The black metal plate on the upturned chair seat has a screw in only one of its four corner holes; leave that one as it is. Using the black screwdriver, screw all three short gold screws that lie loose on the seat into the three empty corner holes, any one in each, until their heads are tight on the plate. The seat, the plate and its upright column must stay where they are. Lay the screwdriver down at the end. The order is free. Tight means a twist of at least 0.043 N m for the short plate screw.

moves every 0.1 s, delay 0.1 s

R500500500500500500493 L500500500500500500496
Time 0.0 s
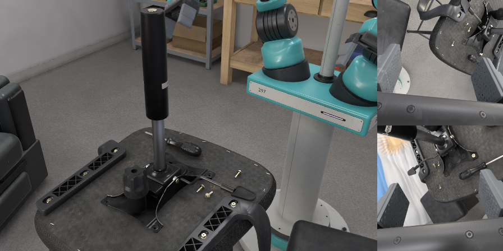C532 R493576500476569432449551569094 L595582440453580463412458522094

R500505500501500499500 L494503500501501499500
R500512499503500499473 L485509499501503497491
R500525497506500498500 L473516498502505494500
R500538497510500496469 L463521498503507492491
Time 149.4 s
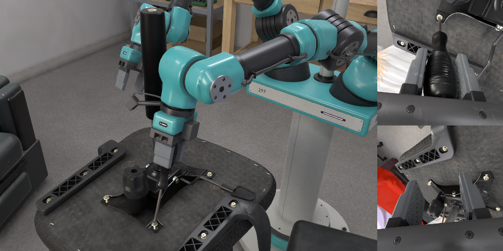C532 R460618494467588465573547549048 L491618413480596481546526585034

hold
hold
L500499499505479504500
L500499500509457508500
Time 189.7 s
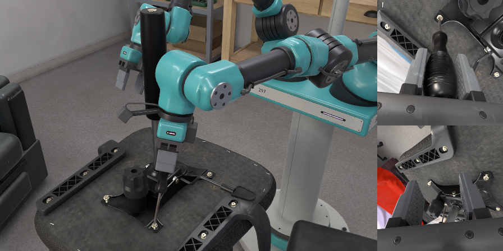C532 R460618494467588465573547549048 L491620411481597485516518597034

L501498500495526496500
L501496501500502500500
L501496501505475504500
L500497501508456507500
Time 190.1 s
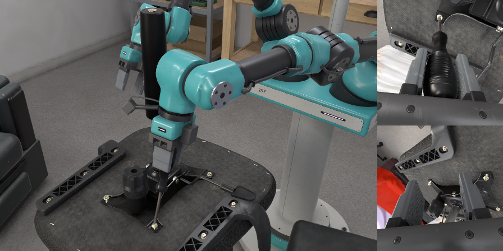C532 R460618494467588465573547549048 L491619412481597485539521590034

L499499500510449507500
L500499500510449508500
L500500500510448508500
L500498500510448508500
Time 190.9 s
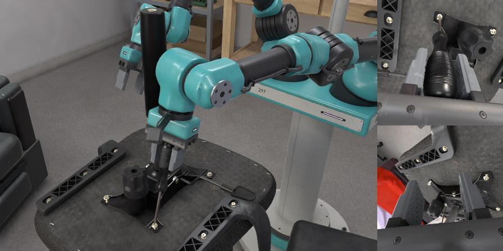C532 R460618494467588465573547549048 L490619412481597486409488541034

L500499500510448508500
L500499499510448508500
L500499499510447508500
L500500500510448507500
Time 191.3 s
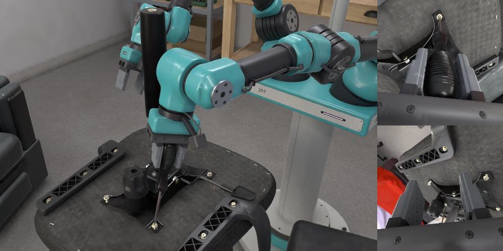C532 R460618494467588465573547549048 L490618411480597485410476463034

L500500500510449507500
L500499500510448508500
L500500499510447508500
L500500499510448508500
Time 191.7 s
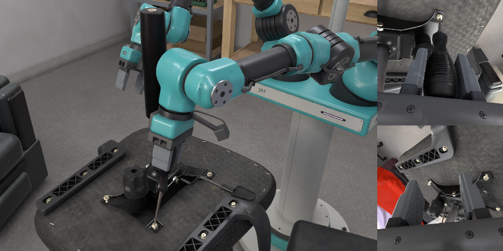C532 R460618494467588465573547549048 L491618411480597485466479408034

L500500500510448508500
L500501500508458506500
L499504499505479503500
L499505499502494501500
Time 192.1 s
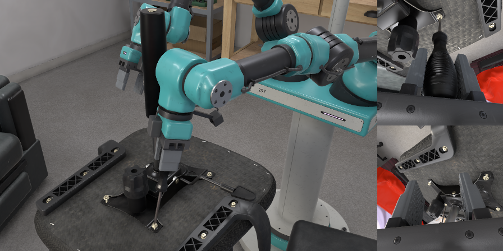C532 R460618494467588465573547549048 L490619411481597485532491406034

L500503500
L500502500500500500500
hold
L500502500
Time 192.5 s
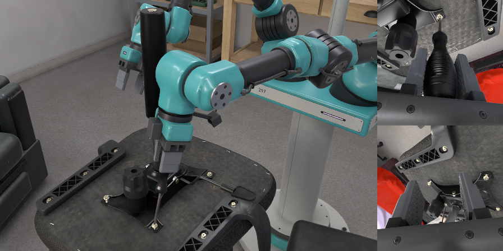C532 R460618494467588465573547549048 L490619411480597485534492406034

hold
hold
L500502500496522497500
L499502501492544493500
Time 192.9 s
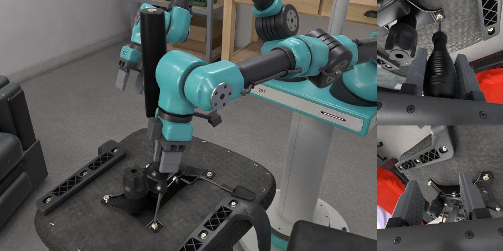C532 R460618494467588465573547549048 L490619411480597485530491405034

L499502501490552492500
L499502501490553492500
L500502500490554492500
L500502501490553492500
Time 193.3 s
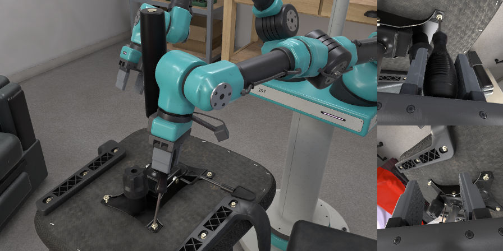C532 R460618494467588465573547549048 L490619411480597485455478413034

L500502501490552492500
L500502501490552492500
L500502500490553492500
L501502500490552492500
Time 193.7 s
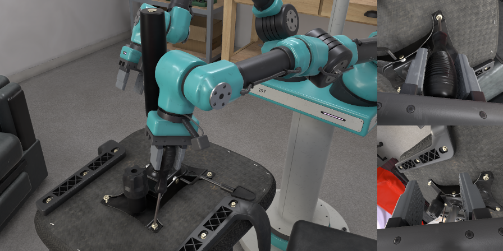C532 R460618494467588465573547549048 L490620411480597485406477475034

L501502500490552492500
L501502500490552492500
L500502500490553492500
L500502500490553492500
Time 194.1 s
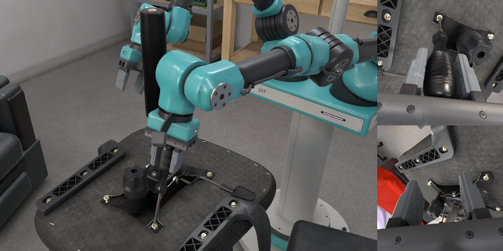C532 R460618494467588465573547549048 L490620411481597485415491552034

L500502500490552492500
L500502500490552492500
L500502500490553492500
L500502499490552492500
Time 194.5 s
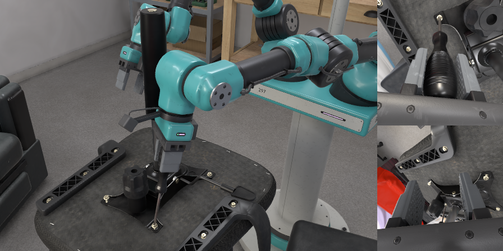C532 R460618494467588465573547549048 L490620411481597485477510597034

L500502499490552493500
L501501499491546493500
L501498500495527496500
L501496501500503499500
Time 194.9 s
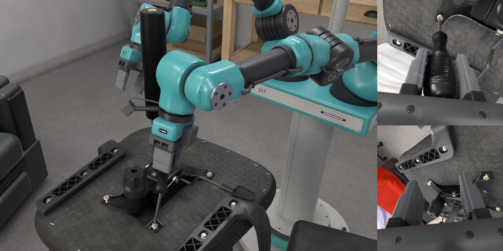C532 R460618494467588465573547549048 L491620411481597485544522587034

L501496501505475504500
L500498501508456507500
L500498500510449508500
L499499501510448508500
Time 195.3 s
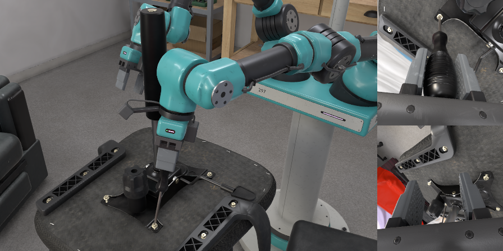C532 R460618494467588465573547549048 L491619412481597485503516599034

L499500500510448507500
L499499500510447508500
L500500500510447508500
L500499500510448508500
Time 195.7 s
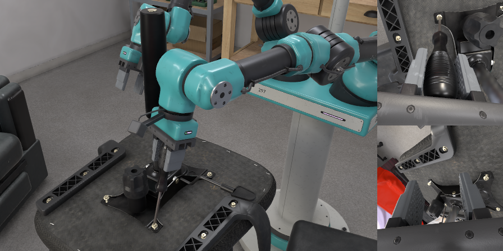C532 R460618494467588465573547549048 L491619412481597485431497572034

L499500500510449507500
L499499500510447508500
L500499500510447508500
L500500500510448508500
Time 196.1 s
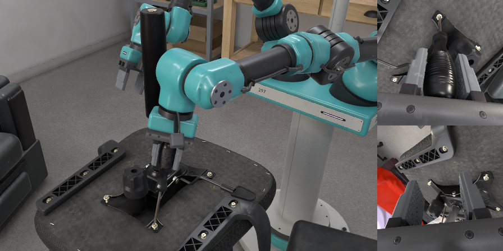C532 R460618494467588465573547549048 L490619412480597485402480502034

L500500499510448508500
L500499499510448508500
L500499500511448508500
L500500500511448508500
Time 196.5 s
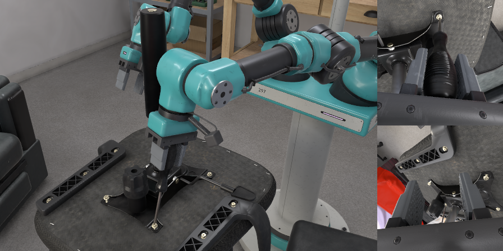C532 R460618494467588465573547549048 L490619411480597485433475430034

L500500499510448507500
L500500499510447507500
L500500500510448508500
L500501500508458506500
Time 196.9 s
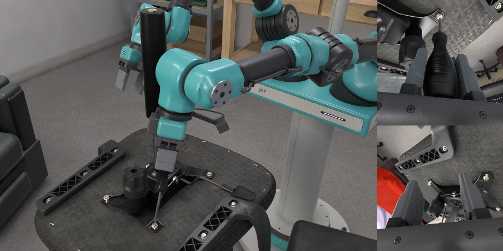C532 R460618494467588465573547549048 L490619411480597485505485401034

L500504499504478503500
L499506500
L500502500
hold
